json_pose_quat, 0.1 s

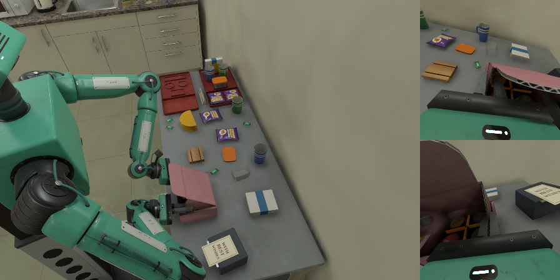R 418 -184 94, 94 -27 -21, -29 -96 -4, 2. L 467 -33 118, 88 -19 -44, -21 -98 0, 16. Base. Camera 308 -707 1045, 27 63 -73, 90 -44 -5
{"right": {"position": [0.418, -0.184, 0.094], "rotation": [0.074, 0.766, -0.126, 0.626], "gripper": 0.002}, "left": {"position": [0.467, -0.033, 0.118], "rotation": [0.057, 0.843, -0.088, 0.528], "gripper": 0.016}, "base": [0.000, 0.000, 0.000]}

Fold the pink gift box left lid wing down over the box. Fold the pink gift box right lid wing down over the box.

{"right": {"position": [0.418, -0.184, 0.093], "rotation": [0.076, 0.765, -0.127, 0.627], "gripper": 0.000}, "left": {"position": [0.439, -0.026, 0.119], "rotation": [0.057, 0.843, -0.088, 0.527]}}
